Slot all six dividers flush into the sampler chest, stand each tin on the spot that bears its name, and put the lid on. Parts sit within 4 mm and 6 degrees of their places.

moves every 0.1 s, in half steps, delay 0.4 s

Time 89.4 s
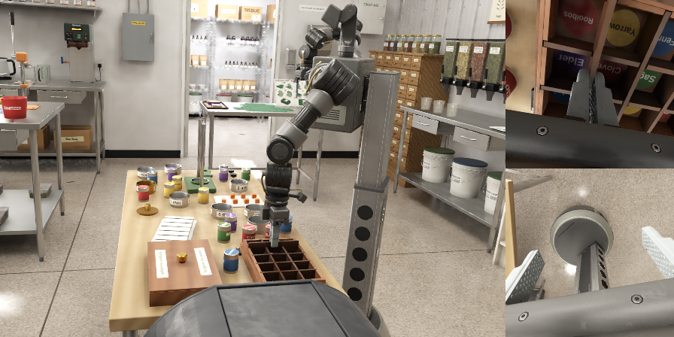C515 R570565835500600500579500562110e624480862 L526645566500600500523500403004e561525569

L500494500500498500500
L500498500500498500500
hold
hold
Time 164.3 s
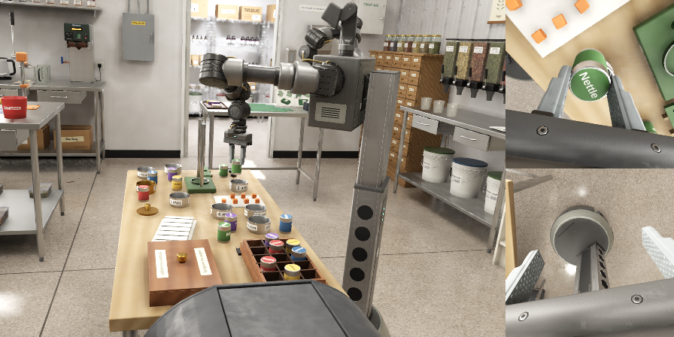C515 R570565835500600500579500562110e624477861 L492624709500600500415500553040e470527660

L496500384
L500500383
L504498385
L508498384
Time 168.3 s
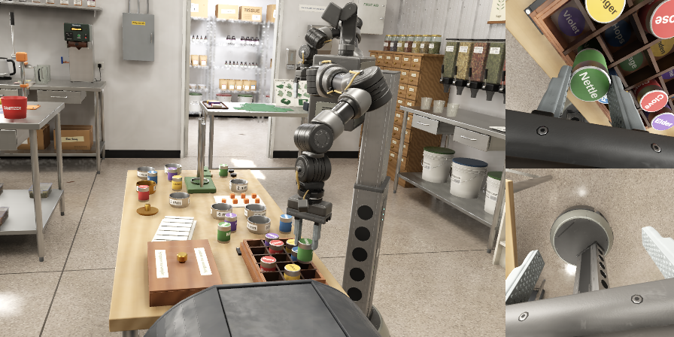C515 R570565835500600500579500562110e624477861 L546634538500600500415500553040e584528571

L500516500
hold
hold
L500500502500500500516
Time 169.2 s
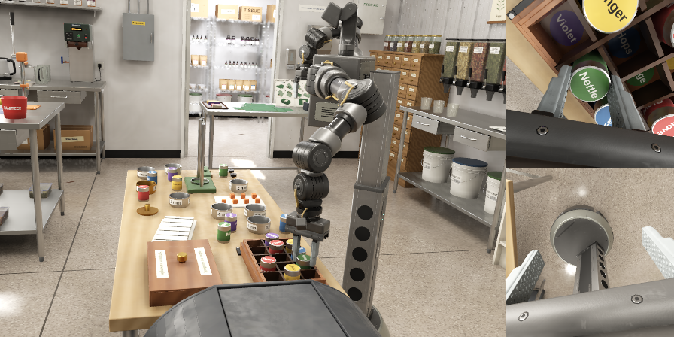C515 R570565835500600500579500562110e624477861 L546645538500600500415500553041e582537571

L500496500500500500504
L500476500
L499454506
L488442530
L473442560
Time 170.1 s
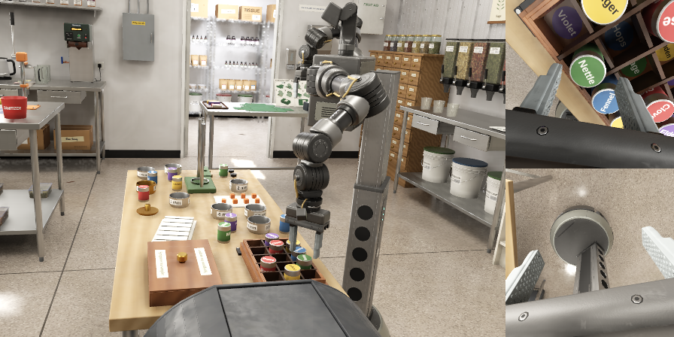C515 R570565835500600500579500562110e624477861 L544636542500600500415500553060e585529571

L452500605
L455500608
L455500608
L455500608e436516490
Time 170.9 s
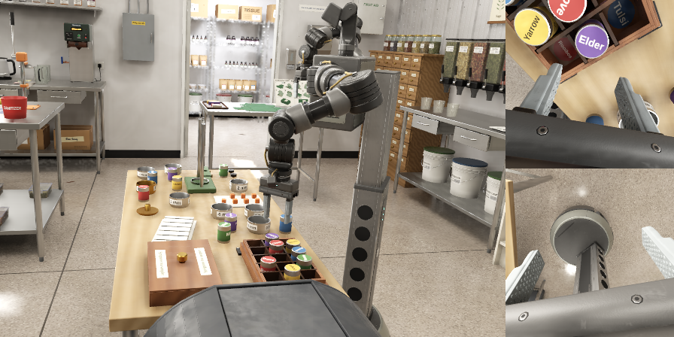C515 R570565835500600500579500562110e624477861 L527631582500600499415500553060e577530570

L459500608
L461500610
L463500609
L463500609
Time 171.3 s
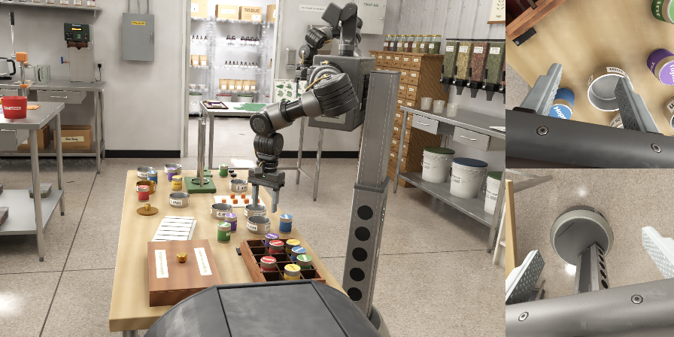C515 R570565835500600500579500562110e624477861 L518631604500600500415500553060e558533569

L463500611
L465500609
L465500611e370502605
L465500611
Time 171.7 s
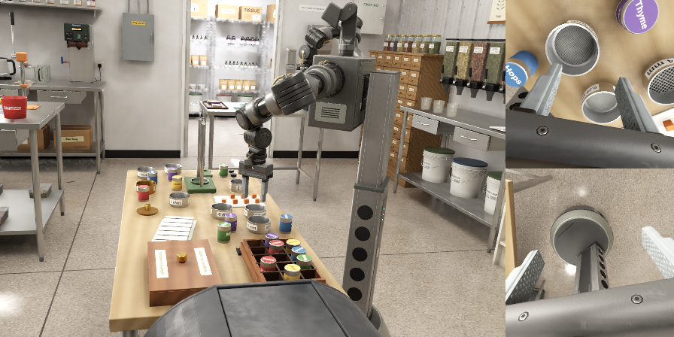C515 R570565835500600500579500562110e624477861 L510631626500600500415500553060e529535576

L467498611
L467498611
L469500611
L470500613
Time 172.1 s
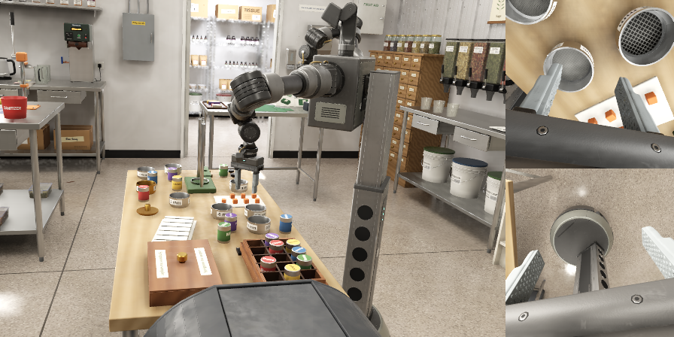C515 R570565835500600500579500562110e624477861 L503631649500600500415500553060e500536595

L472500612e449492623
L472498612e460494620
L472498612e470496613
L474500612
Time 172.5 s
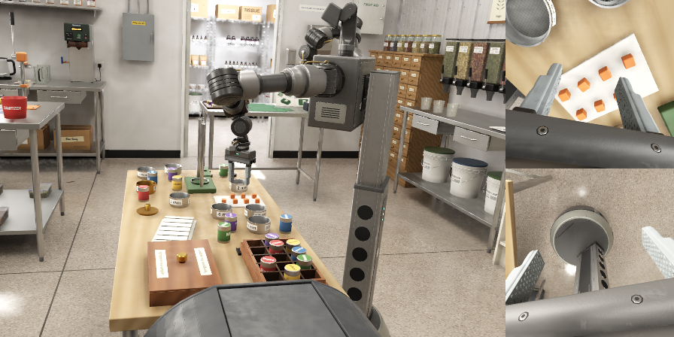C515 R570565835500600500579500562110e624477861 L496631672500600500415500553060e481536620

L474500612
L476500612
L476500614
L478500614
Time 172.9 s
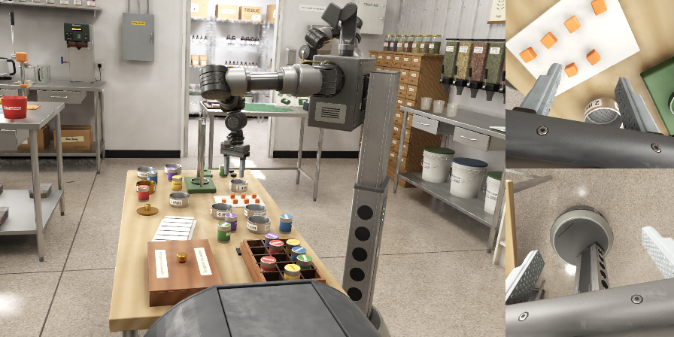C515 R570565836500600500579500562110e624477861 L490631696500600500415501553060e472536645

L478498614
L478498612e515496607
L478500614
L480500615
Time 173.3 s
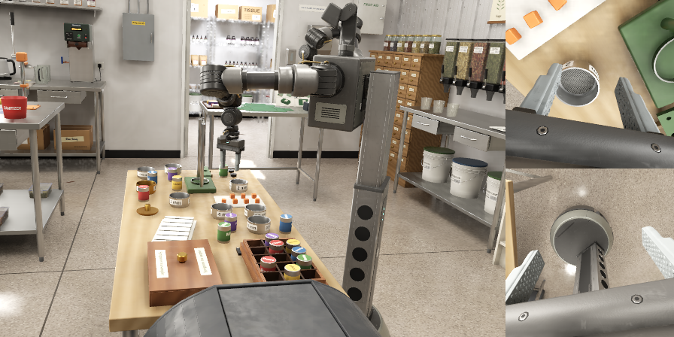C515 R570565835500600500579500562110e624477861 L485631719501600500415501553060e470536667

L482502613
L483506611
L483520607
L486532596
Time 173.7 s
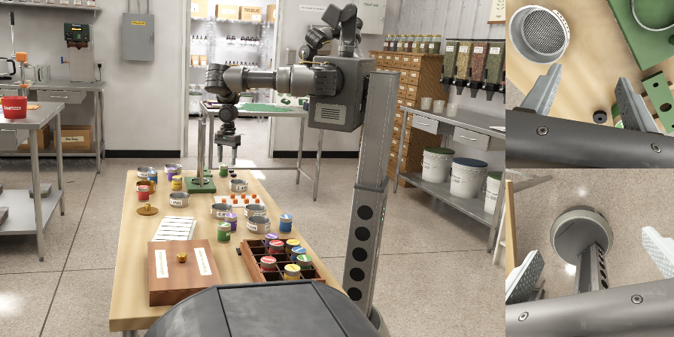C515 R570565835500600500579500562110e625478861 L480631743501600500415501553060e473536689

L490542566
L494544535
L495530511
hold
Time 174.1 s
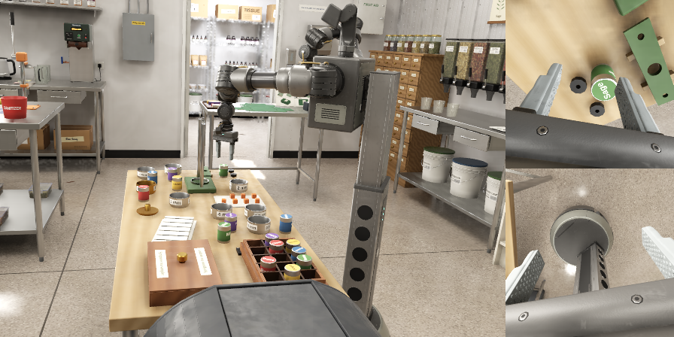C515 R570565836500600500579500562110e625478861 L476633766501600500415501553060e483539712

hold
hold
hold
L500502500
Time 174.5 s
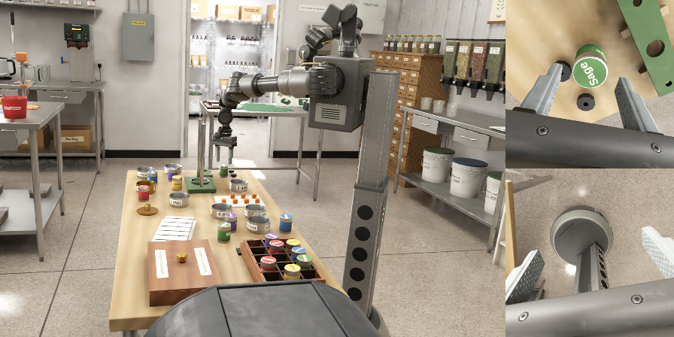C515 R570565836500600500579500562110e625478861 L475641776501600500415501553060e492546723

L502506498
L502510498
L502512498
L500512500
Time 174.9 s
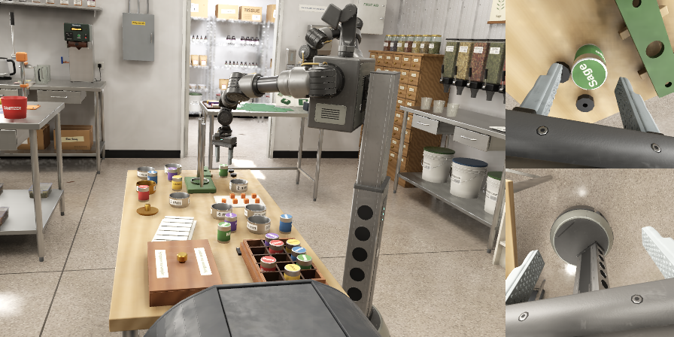C515 R570565836500600500579500562110e625478861 L475641776500600500415500553060e492546723

L500510500
L500510500
L500510500
L500512500
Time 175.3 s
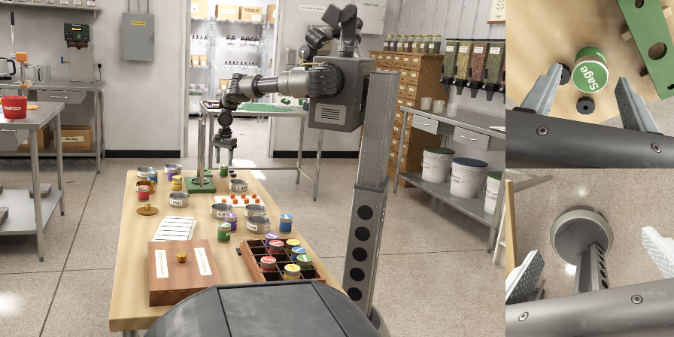C515 R570565835500600500579500562110e625478861 L475643776500600500415500553060e492547723

L500512500
L502510500
hold
hold
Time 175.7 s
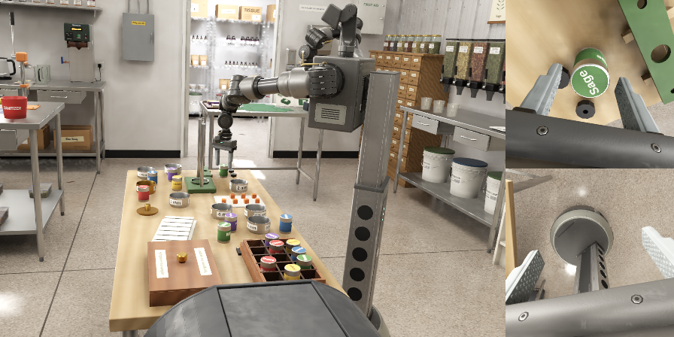C515 R570565836500600500579500562110e625478861 L475645776500600500415500553060e493549724

L498498500500500500475
hold
hold
hold
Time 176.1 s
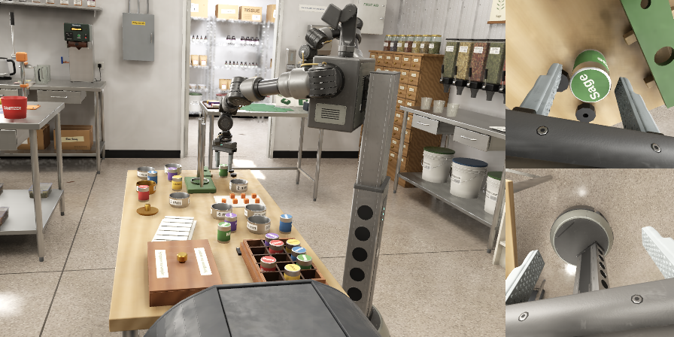C515 R570565836500600500579500562110e625478861 L476647776500600500415500553060e493550724

hold
hold
L500500498500500500492
hold
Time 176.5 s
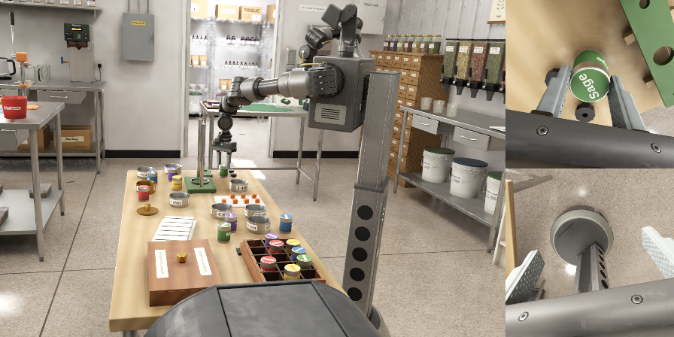C515 R570565836500600500579500562110e625478861 L475647776500600500415500553041e494550724

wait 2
L502478500
L502452500
L500422496
L500408486
L503416455500500500500e453426443
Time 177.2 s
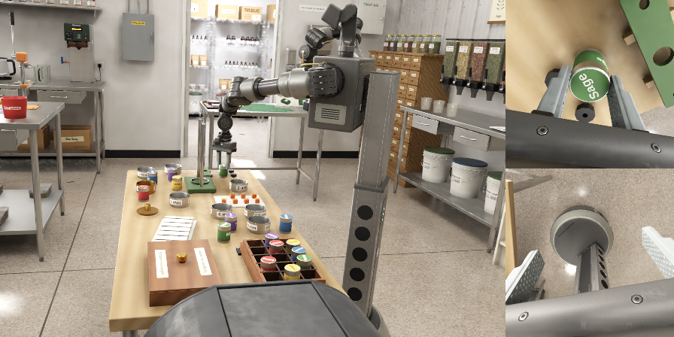C515 R570565836500600500579500562110e625478861 L475647776500600500415500553041e493550724

L507438423e443434416
L509464396e441456396
L510482388e446476392
L512494384
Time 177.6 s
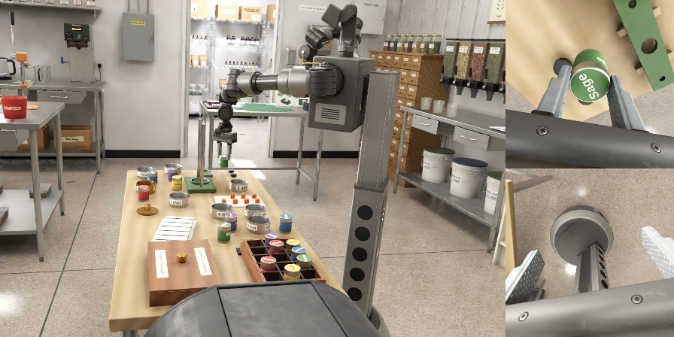C515 R570565836500600500579500562110e625478861 L475633775500600500415500553041e488541720

L514500387
L514502387
L516502385
L516502385
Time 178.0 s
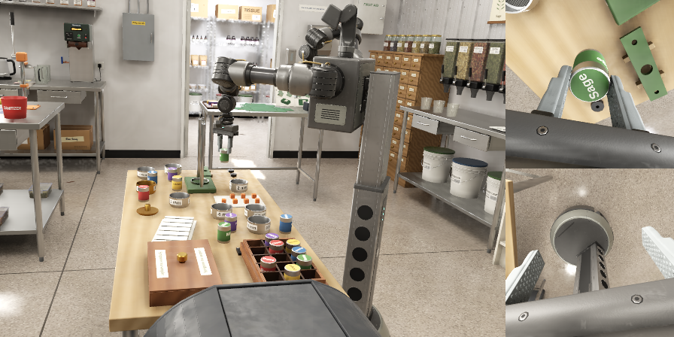C515 R570565835500600500579500562110e625478861 L477623753499600501415499553041e475530695

L516500387e491494396
L518500387e497490398
L518500387
L521500391
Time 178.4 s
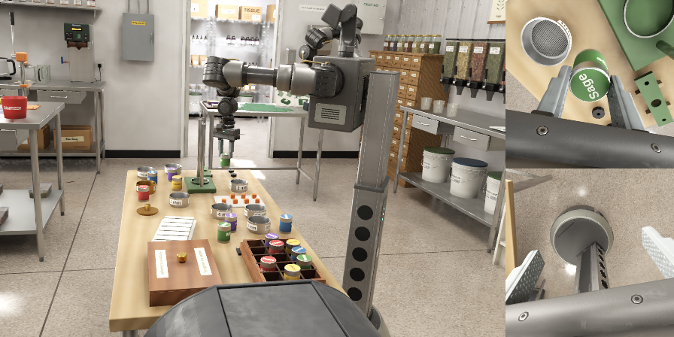C515 R570565836500600500579500562110e625478861 L480624730500600500415499553041e470530673

L521502391
L520500389
L520500389
L523498390
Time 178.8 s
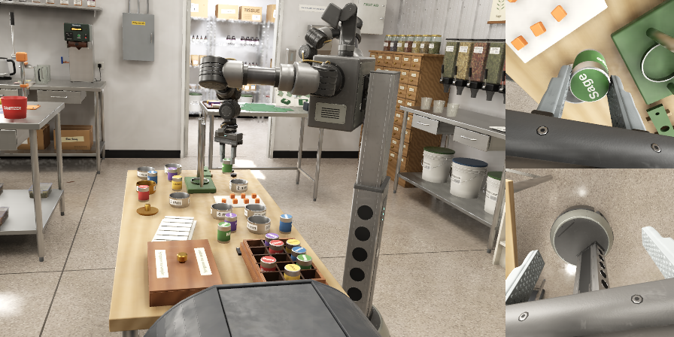C515 R570565835500600500579500562110e624477861 L483623709500600500415500553041e470529656

L525500390
L527500390e562498385
L527500390
L527498392
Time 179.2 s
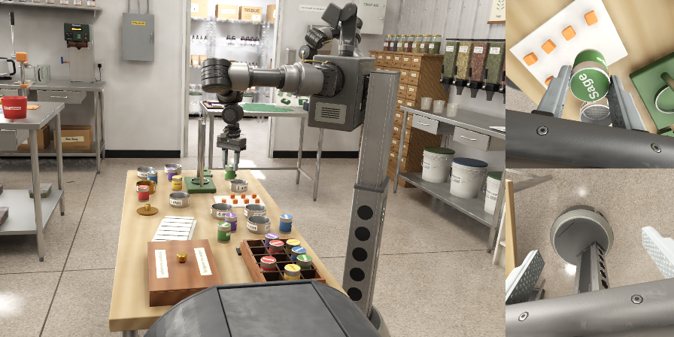C515 R570565835500600500579500562110e624477861 L487624687500600500415500553041e475530633

R500498500 L527500392
L529500392
L529500390
L529500394
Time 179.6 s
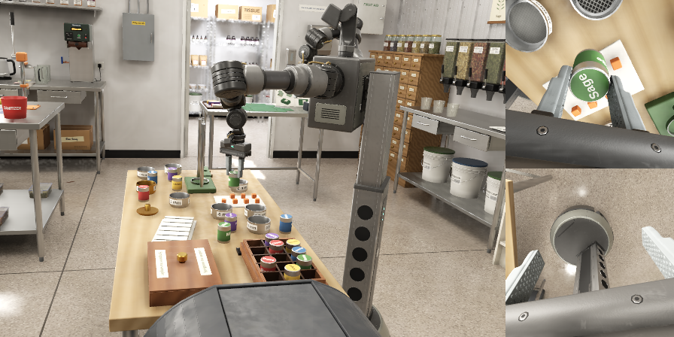C515 R570565835500600500579500562110e625478861 L492624664500600500415500553041e488530608

L531500393
L533500393
L535500393e627494452
Re502498500 L535500393e619472465
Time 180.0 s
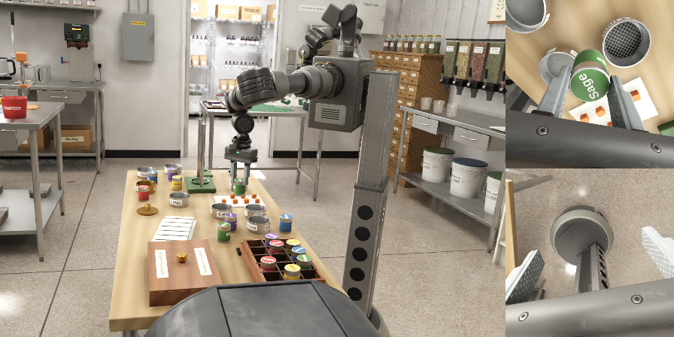C515 R570565835500600500579500562110e625478861 L498624641500600500415500553041e510533586

L535500391e606456479
L533498393e595454486
L535498395e588468493
L535500395
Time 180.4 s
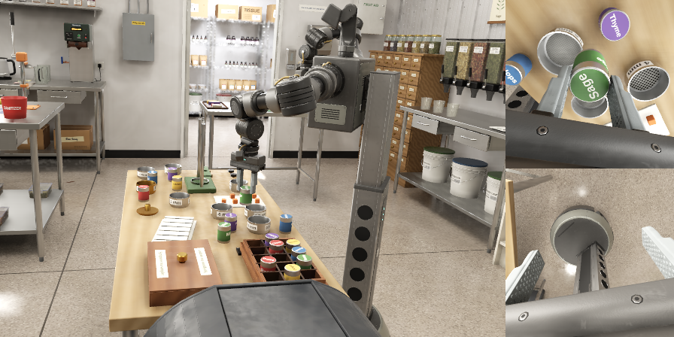C515 R570565835500600500579500562110e625478861 L505624619500600501415500553041e538536573

L537500395
L539500394
L541500394
L541500394e547494504
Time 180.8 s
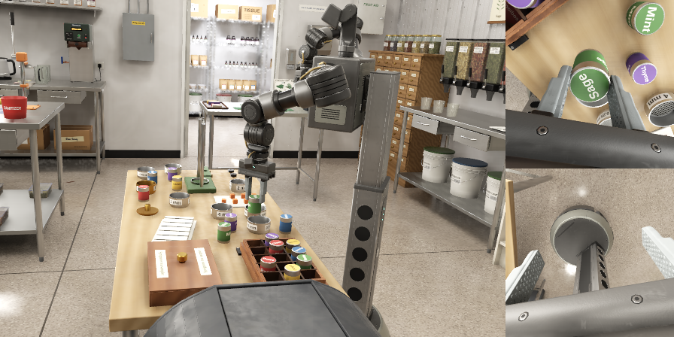C515 R570565835500600500579500562110e625478861 L512624596500600500415500553041e559527569

L542500396
L542506400
L541512404
L529518428
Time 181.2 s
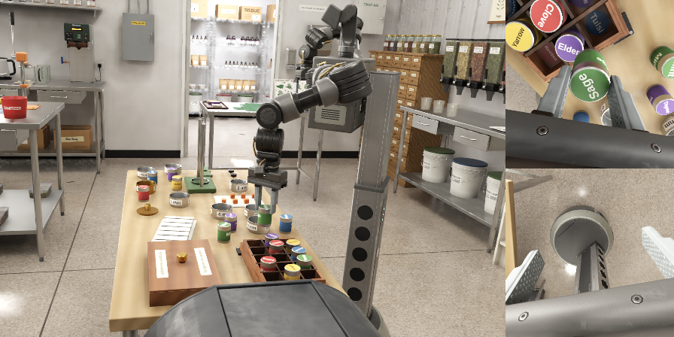C515 R570565835500600500579500562110e625478861 L520624574500600500415500553041e572524570

L518522453
L507516479
hold
hold
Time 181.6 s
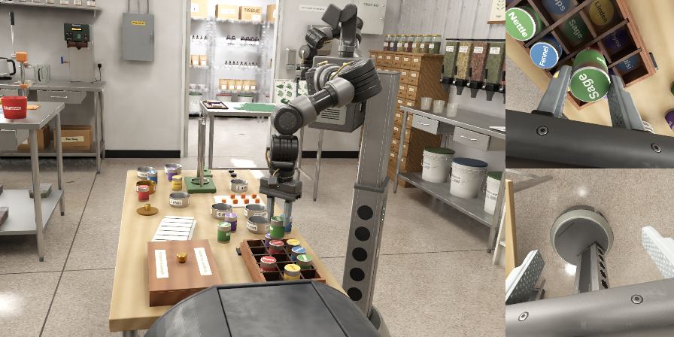C515 R570565835500600500579500562110e625478861 L529625553500600500415500553041e577523570

hold
hold
L500512500
L500524500
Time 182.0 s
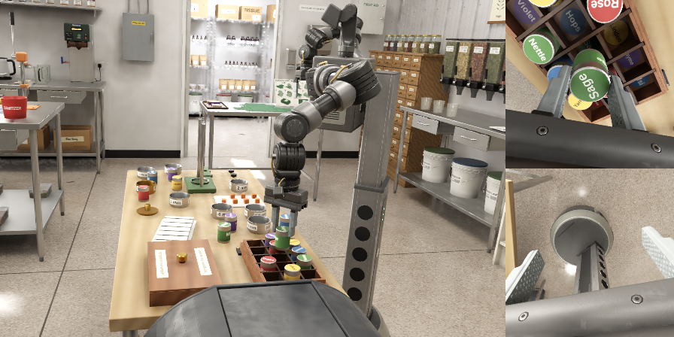C515 R570565835500600500579500562110e625478861 L531628547500600500415500553041e577524570

L498538500e490526497
L498548500e490536497
L498552500
L500550500
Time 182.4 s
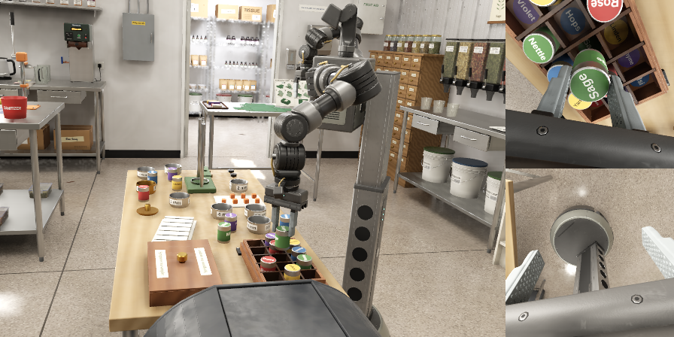C515 R570565836500600500579500562110e625478861 L531630547500600500415500553041e576525570

L502540500
L500530502
hold
L500504500
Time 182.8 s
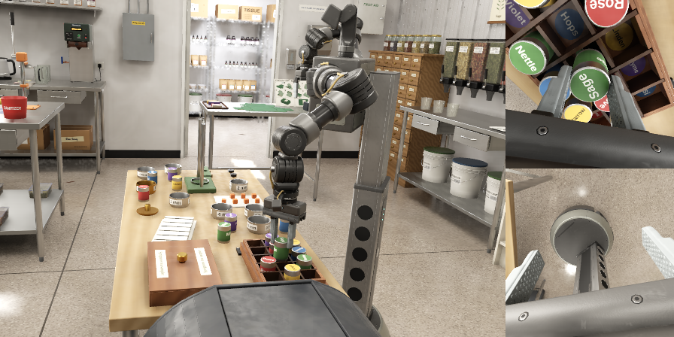C515 R570565835500600500579500562110e625478861 L531638547500600500415500553041e574531569

hold
L500500500
hold
L500500500500500500515
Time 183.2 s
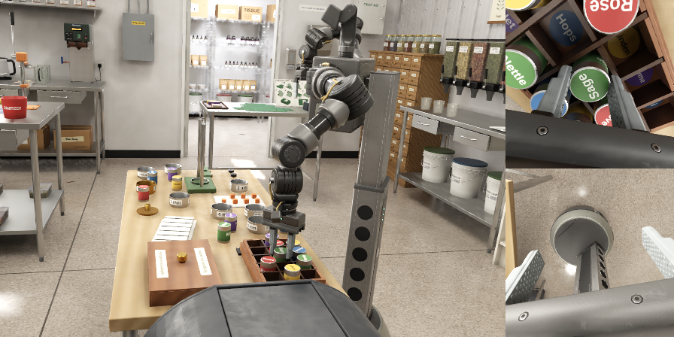C515 R570565835500600500579500562110e625478861 L531645547500600500415500553041e572534569

hold
hold
hold
hold
hold
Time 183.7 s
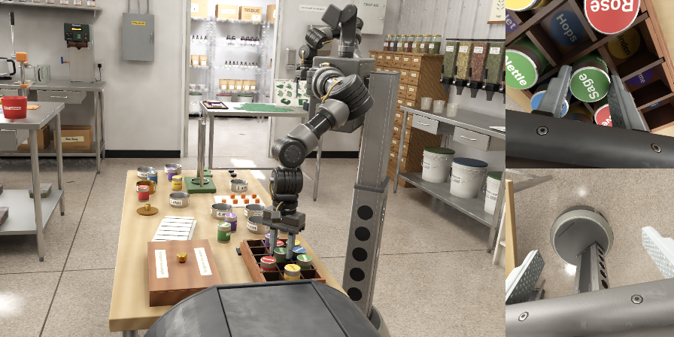C515 R570565835500600500579500562110e625478861 L531645547500600500415500553041e572534569

L500488500500500500504
L500466502
L492448515
L475440539
L458448566500504500500e502478500
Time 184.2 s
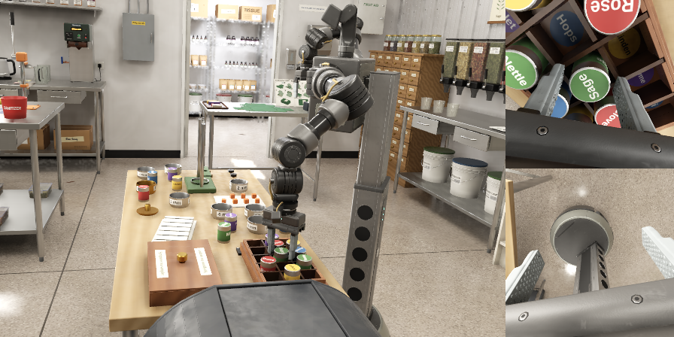C515 R570565835500600500579500562110e625478861 L531645547500600500415500553056e572534569

L444466584500508500500e486492498
L437486592500510500500e464506498
Re504508500 L433498597502510500500
L437500594502512500500
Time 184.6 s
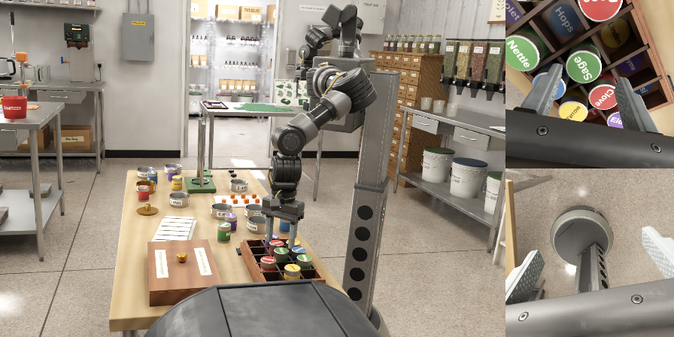C515 R570565835500600500579500562110e625477861 L527634552500600500415500553060e574528570

L435498597500512500500e428512501
L437502596500514500500e426520503
L435500597500514500500e416518508
L437500594502514500500e411514511
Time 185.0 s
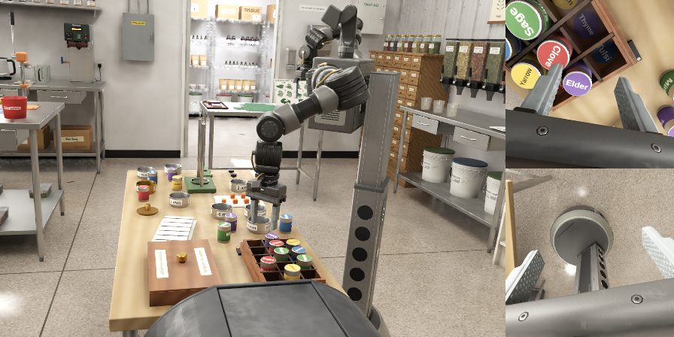C515 R570565836500600500579500562110e625478861 L516631569500600500419500558060e568529569

L435500597502514500500e403514518
L437500594500514500500
L435500595500514500500
L437500594500514500500
